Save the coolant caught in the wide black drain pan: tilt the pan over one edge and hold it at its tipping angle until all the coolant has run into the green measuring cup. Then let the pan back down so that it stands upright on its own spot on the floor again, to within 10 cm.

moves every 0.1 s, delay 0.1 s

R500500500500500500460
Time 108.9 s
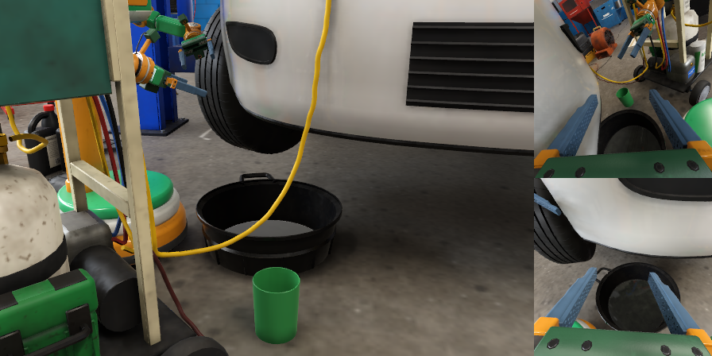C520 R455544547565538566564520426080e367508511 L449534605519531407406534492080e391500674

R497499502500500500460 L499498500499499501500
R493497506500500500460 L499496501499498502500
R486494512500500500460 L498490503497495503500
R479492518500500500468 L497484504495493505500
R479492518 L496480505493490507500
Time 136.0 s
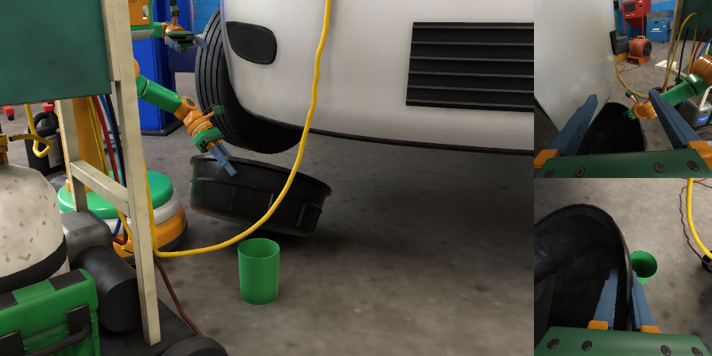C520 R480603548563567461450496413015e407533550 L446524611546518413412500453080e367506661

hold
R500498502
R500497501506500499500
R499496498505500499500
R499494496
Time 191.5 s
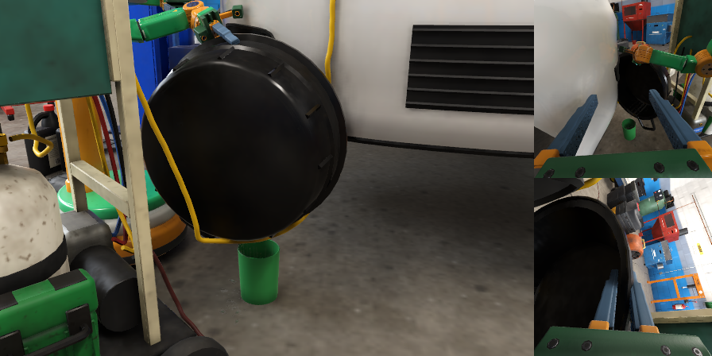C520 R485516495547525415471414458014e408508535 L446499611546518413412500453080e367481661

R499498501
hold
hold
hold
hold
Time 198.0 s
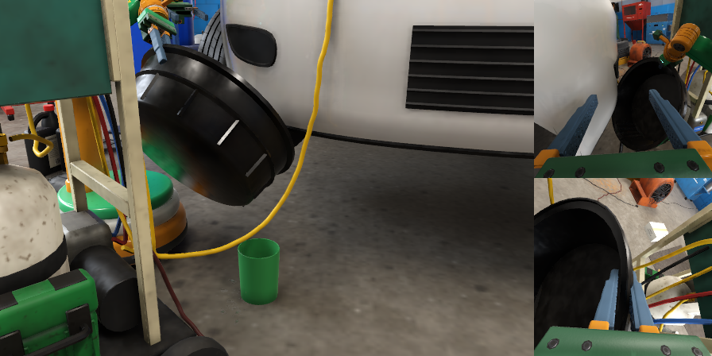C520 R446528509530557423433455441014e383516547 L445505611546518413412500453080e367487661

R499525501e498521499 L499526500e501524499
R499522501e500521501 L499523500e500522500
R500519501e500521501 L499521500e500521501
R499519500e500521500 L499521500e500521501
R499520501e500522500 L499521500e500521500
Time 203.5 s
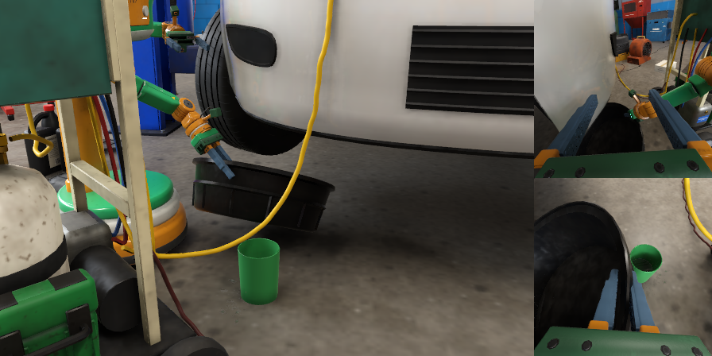C520 R479606548562569463445505417014e406534551 L446525611546518413412500453080e367507661

R500517501e500518498 L499517499e500517501
R500522501e503518500 L499522500e501520500
R500521502e503518500 L499521500e501520500
R499517500e502518501 L499517499e500518501
R499516500e502517501 L499516499e500516501
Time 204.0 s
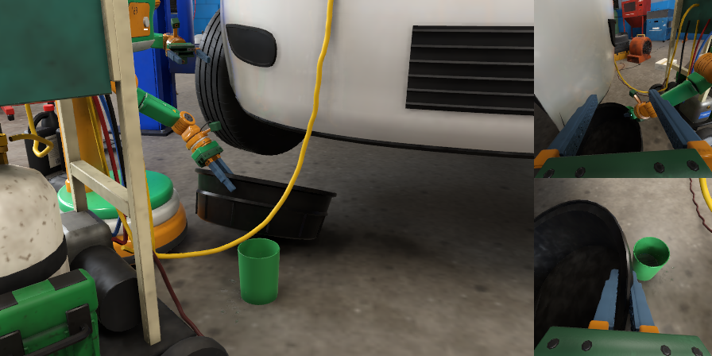C520 R479616549564569466446509416014e406543551 L445535611546517413412500453080e367516660

R500517499e504516502 L500516500e500517501
R499518499e505516504 L500517500e500517501
R499517499e504517503 L500516500e500517501
R499517499e504517503 L500517500e500517501
R499516499e503517503 L500516500e500517501
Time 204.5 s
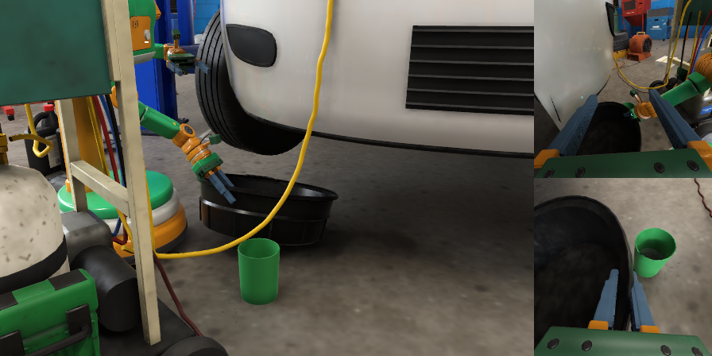C520 R479625548564570467445511417015e406551550 L445544611546518413412500453080e368525661

R499516500e504516504 L499516499e500517501
R499515500e504517503 L499516499e499516501
R500516500e504517503 L500517500e500517501
R500517499e504517503 L500517500e500518501
R499517499e504517503 L500517500e500518501
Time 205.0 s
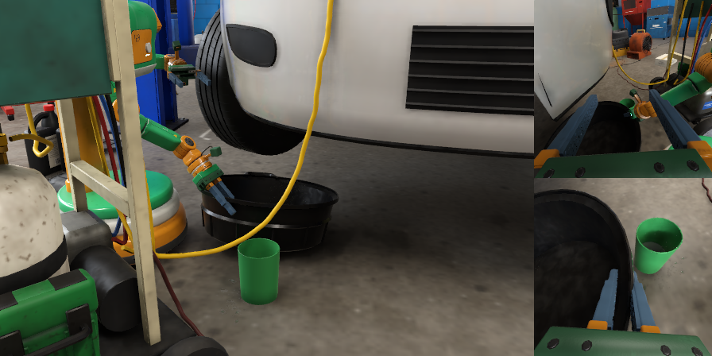C520 R479634548564570467445510417016e406560550 L445553611546518413412500453080e367534661

R499516500e503517503 L500516500e500517501
R499515500e503517502 L499516500e500517501
R500516500e503517502 L499516499e500517500
R500516499e503518503 L500516499e500518501
R500517499e503518503 L500517500e500518501
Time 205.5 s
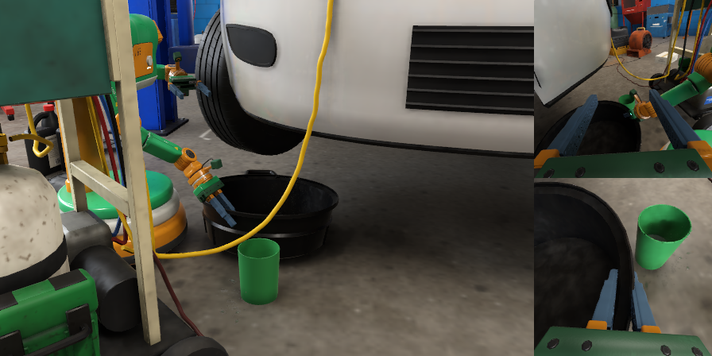C520 R479643549564570467446510417016e406569550 L445562611546518413412500453080e367543661

R499516499e503518503 L500517500e500518501
R499515499e502517502 L500516500e500517501
R498511498e500518502 L500511500e499515501
Re501512503 L499505500e499509501
Re505504505 Le499504501
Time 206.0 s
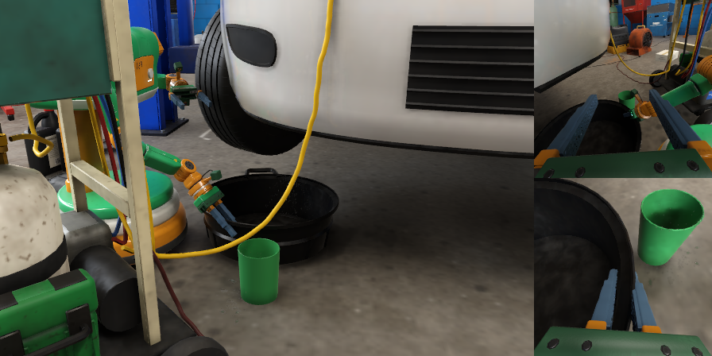C520 R480649549565569469447513416017e404578549 L445568611546518413412500453080e367550661

Re508499506
R499501498e507500506 Le500502501
Re507501506
hold
hold
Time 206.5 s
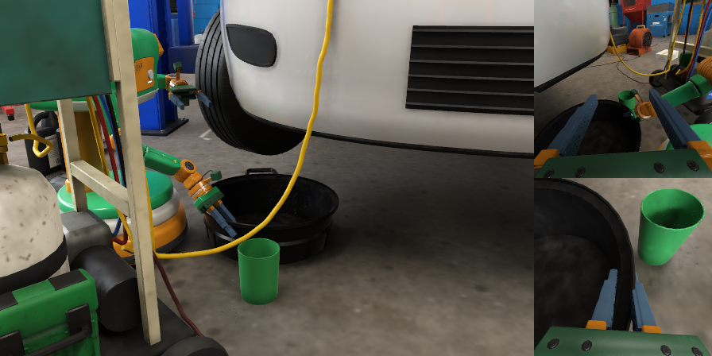C520 R480650549565569469447512416017e404578549 L445568611546518413412500453080e367550661

R499501498494501504539
hold
hold
hold
hold
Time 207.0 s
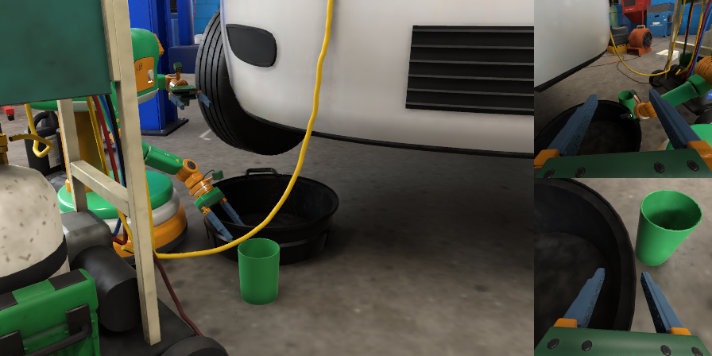C520 R479650548563570465446507416056e406578551 L445568611546518413412500453080e367550661

hold
R499499500
R498494501
R497488501
R495477502
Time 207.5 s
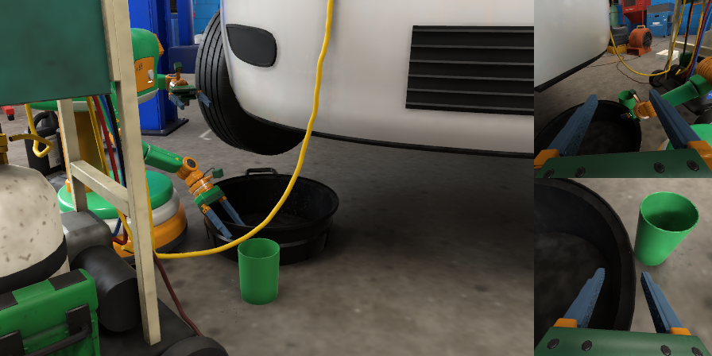C520 R479647549562570465446506416056e403578550 L445568611546518413412500453080e367550661

R493467502
R497465498499499499500
R504468492499498499500
R514468484498497498500
R523465477496496497500
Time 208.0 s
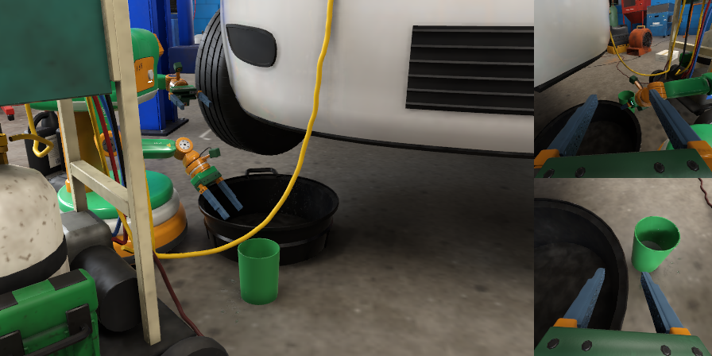C520 R479630546564569466448506415056e395580546 L445568611546518413412500453080e367550661

R528463473496495496500
R529462473496494496500
R529461472496494496500
R528462472496495497500
R526464474496495497500
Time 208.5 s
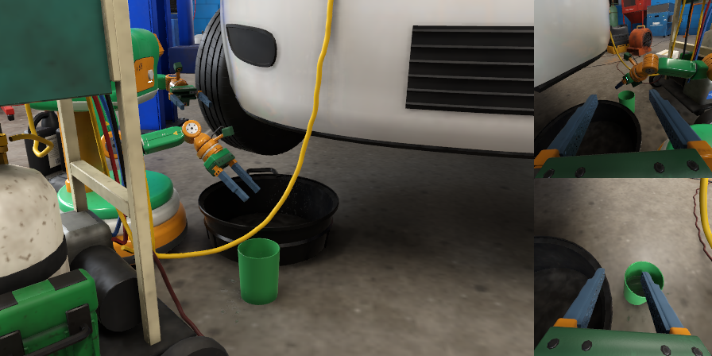C520 R494609531571563468457502410056e404578535 L445568611546518413412500453080e367550661

R523468477497495497500
R518476483498496497500
R511485489498498498500
R505492494
hold
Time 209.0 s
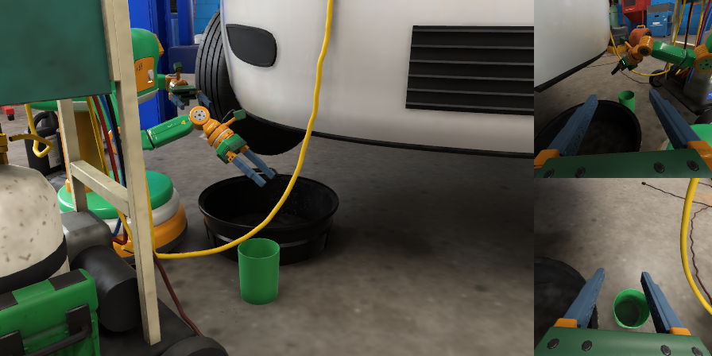C520 R502598523575560470463500407056e410575528 L445568611546518413412500453080e367550661

R500499500500500499500
hold
R499501500 L500501500
R499503500e500505500 L500503500e500504502
R500508500e501510500 L500508499e500509501
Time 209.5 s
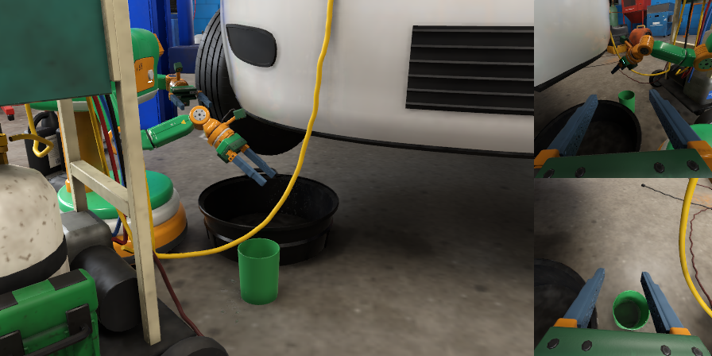C520 R502599523575559470463500407056e410576528 L445569611546518413412500453080e367551661

R500515500e501516500 L500515499e500515501
R500521500e500520500 L499521500e500520500
R500526500e499522500 L499526500e500524499
R500526500e499522500 L500526500e501524499
R499523500e499521500 L500523500e501522500
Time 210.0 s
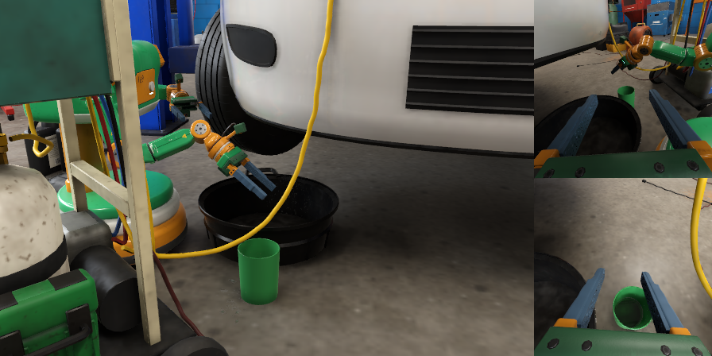C520 R502610523575559470463500407056e410586528 L446580611546517413412500453080e367562661

R499521500e499521500 L499521500e500520500
R500521500e500521500 L499521500e500520500
R500521500e500521500 L500521500e500521500
R500520500e500521500 L500521500e500521500
R500520500e500521500 L500521500e500521500
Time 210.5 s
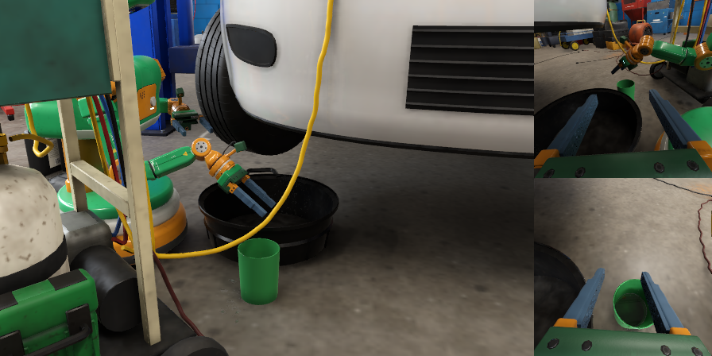C520 R502622523575559470463500407056e410597529 L446592611546518413412500453080e367573661

R500520500e500521500 L499520500e500520501
R500521500e500521500 L499520500e500521501
R500521500e500521500 L500521500e500521500
R500520500e500521500 L500520500e500521500
R500519500e500521500 L500519500e500521501
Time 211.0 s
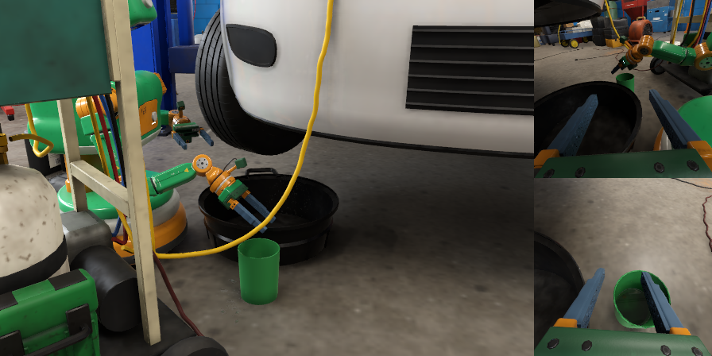C520 R502633523575559470463500407056e410609529 L445603611546518413412500453080e367584661

R500515500e501521499 L500516500e500519501
R500510500e501515499 L500510500e500514501
Le500506500
hold
hold
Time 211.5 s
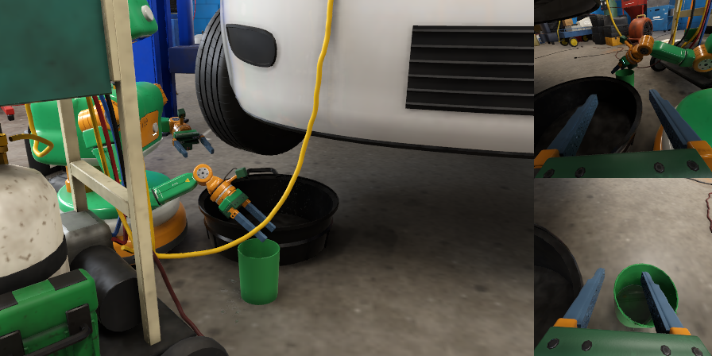C520 R502637523575559470463500407056e410615528 L445607611546518413412500453080e367590661

hold
hold
R500503500500500500476
R502507501
R504513502
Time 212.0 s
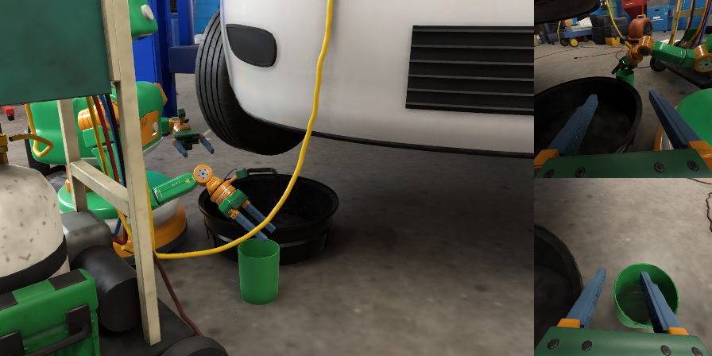C520 R503639523575559470463500407032e410615529 L445608611546518413412500453080e367590661

R505518503
R504520503
R502520502
R500516501
R500510501
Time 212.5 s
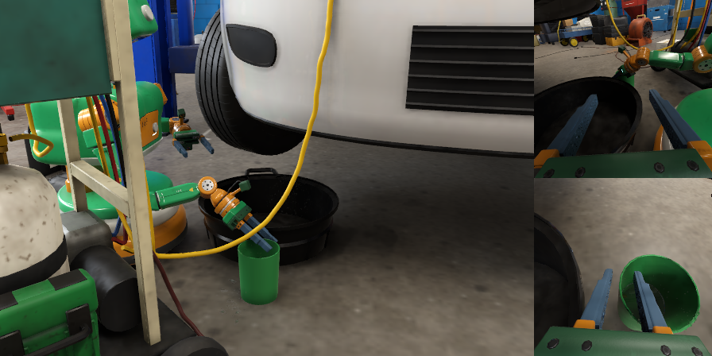C520 R505648525575559470463500407032e411615531 L445608611546518413412500453080e367590661

R500504500
hold
hold
hold
hold
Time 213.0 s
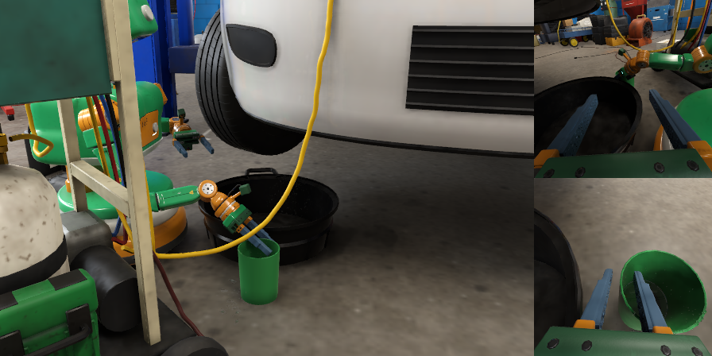C520 R505649525575559470463500407032e411615531 L445608611546518413412500453080e367590661

hold
R499500499
hold
hold
hold
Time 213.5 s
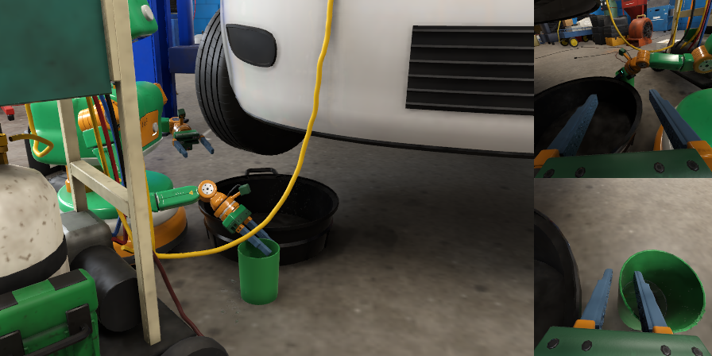C520 R504649524575559470463500407032e410615531 L445608611546518413412500453080e367590661

R500500500500500500468
hold
hold
hold
hold
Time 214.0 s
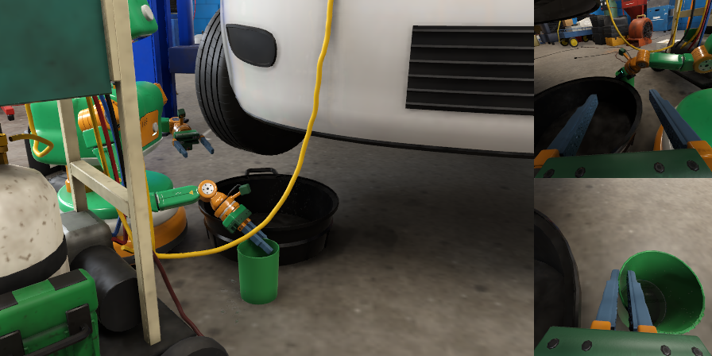C520 R505649524575559470463500407011e410615531 L445608611546518413412500453080e367590661

hold
R500497500
R501493498
R502486496
R502482495
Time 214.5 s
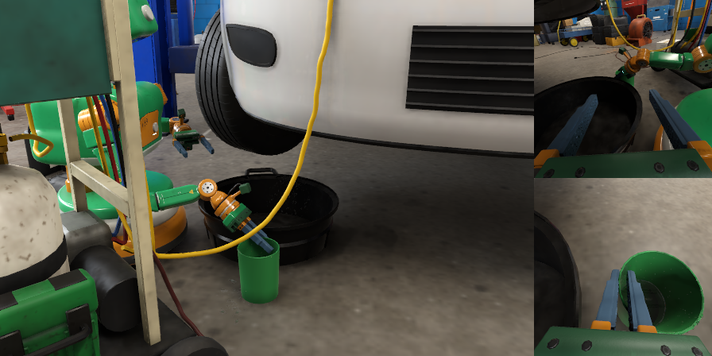C520 R505647524575560471463501407011e411615530 L446608611546518413412500453080e367590661

R502484495
R501488496
R500493499
hold
hold
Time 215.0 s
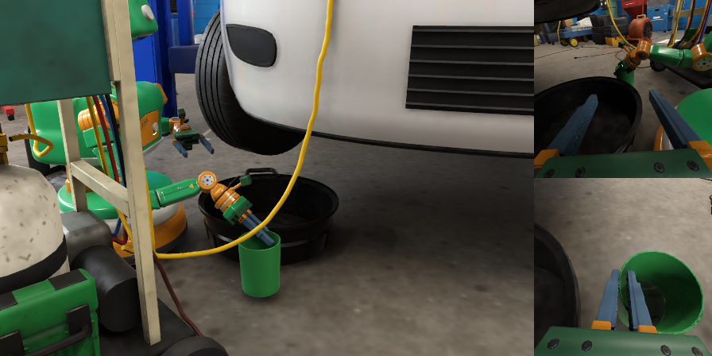C520 R505642522575559470463501407011e412614528 L446608611546518413412500453080e367590661

hold
R501499497499500500500
R505498488498502500500e504499502
R512497473496504500500e510496502
R517496458496505500500e516492500
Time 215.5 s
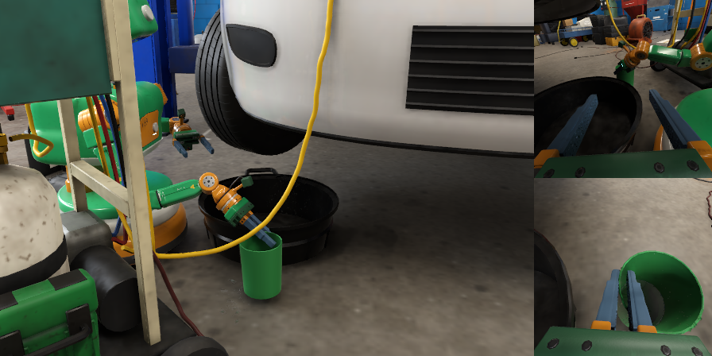C520 R508642517574558467460499408011e414613528 L446608611546518413412500453080e367590661

R518497447497507500500e519489497
R515498445498508500500e521486497
R512499450500507500500e521485498
R508501461502506500500e518486498
R504502474502505501500e514489499
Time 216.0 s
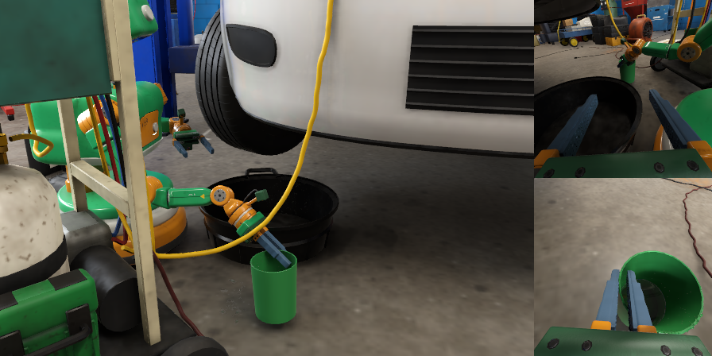C520 R516643491571558459451499413011e424606526 L446608611546518413412500453080e367590661

R502500486e509492500
R501499495500501500500e504496501 L499500500
R500498499
hold
L500500500
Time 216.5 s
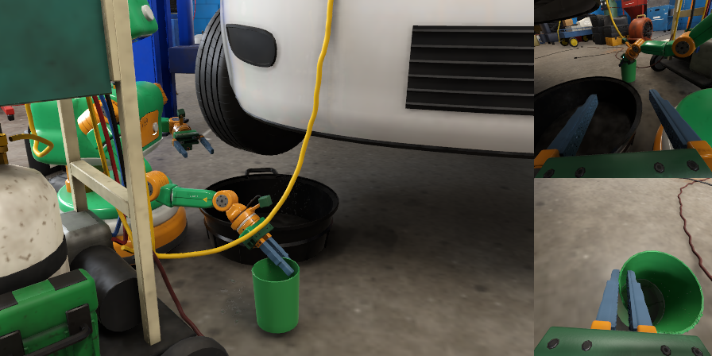C520 R516643487569559459449500414011e426604526 L445608611546518413412500453080e367590661

hold
R500501499
R500504498
R500507497
R500509496
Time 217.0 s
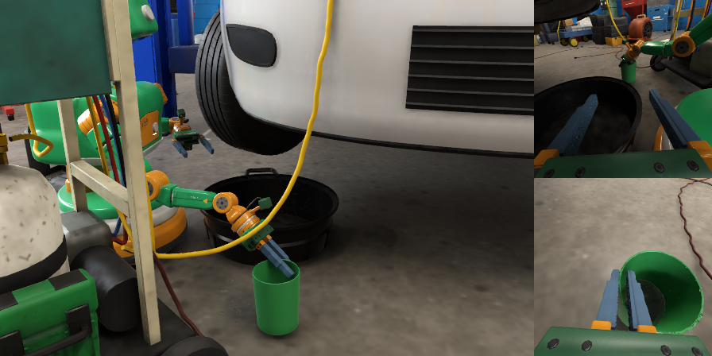C520 R517646487570559459449500414011e427603526 L445608611546518413412500453080e367590661

R500508496
R499506497
R499503499
hold
hold
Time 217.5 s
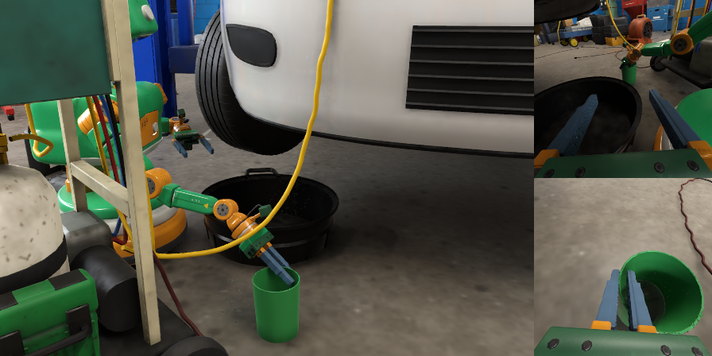C520 R517649486569559458449500414011e428602526 L445608611546518413412500453080e367590661

hold
R500500499500500500525
hold
hold
hold
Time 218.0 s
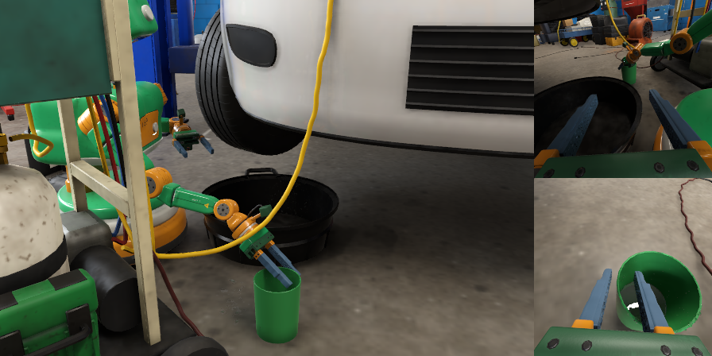C520 R517649485569559459449500414036e428601525 L445608611546518413412500453080e367590661

hold
hold
R500498501
R500494501
R500488502
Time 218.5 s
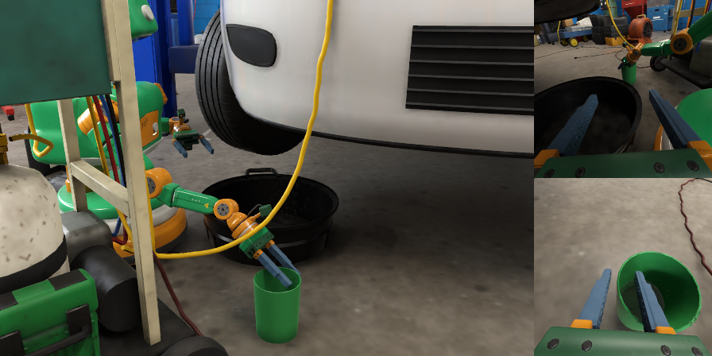C520 R517648485569559458449500414036e428602526 L445608611546518413412500453080e367590661

R500479504e494505496
R499475507
R498476511
R497477517500499499500e493505499
R496478526e492507501
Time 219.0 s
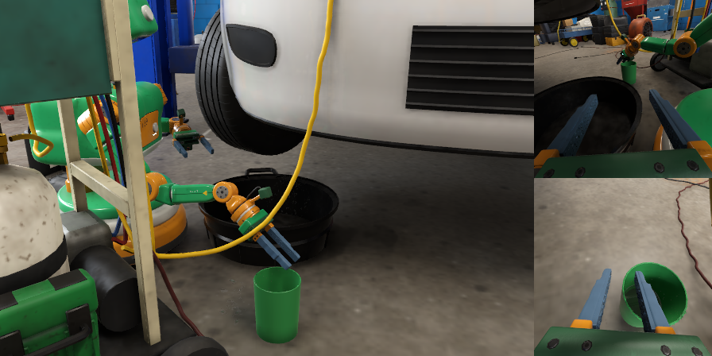C520 R516636490570559459449500414036e424605525 L445608611546518413412500453080e367590661

R495478531500498499500e494508506
R495479530500498499500
R495483524
R497489517500499499500
R499494510
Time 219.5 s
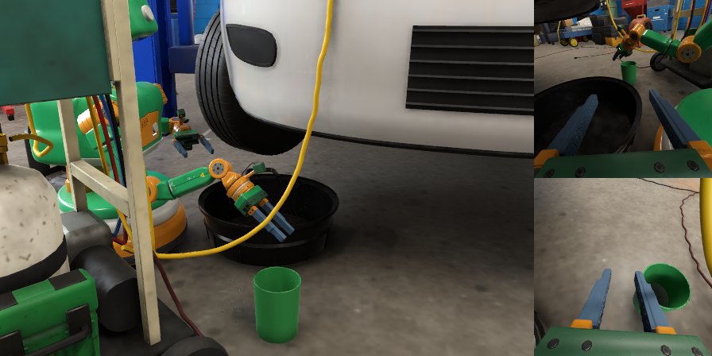C520 R513627504572557460451500413036e422608528 L445608611546518413412500453080e367590661

hold
hold
hold
hold
hold
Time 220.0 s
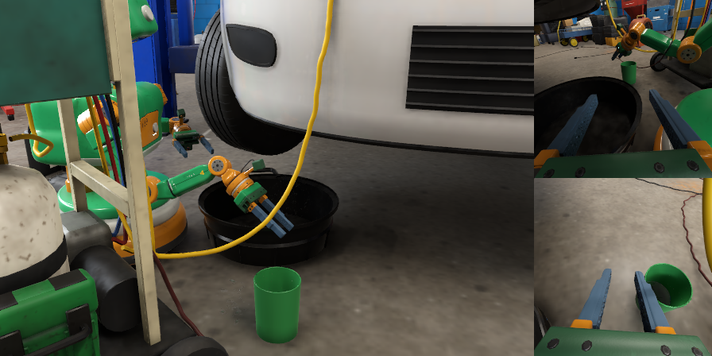C520 R513626505572557460451500413036e422608529 L445608611546518413412500453080e367590661

hold
hold
hold
hold
hold
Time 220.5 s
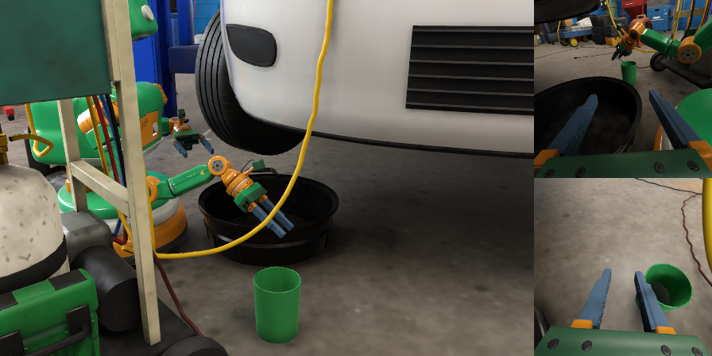C520 R513626505572557460451500413036e422608529 L445608611546518413412500453080e367590661

hold
hold
hold
hold
hold
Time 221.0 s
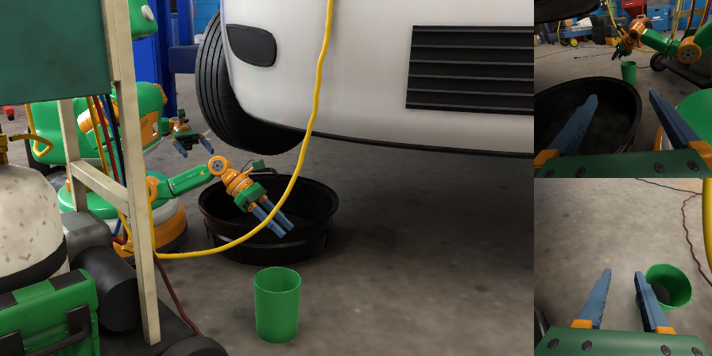C520 R513626505572557460451500413036e422608528 L445608611546518413412500453080e367590661

done
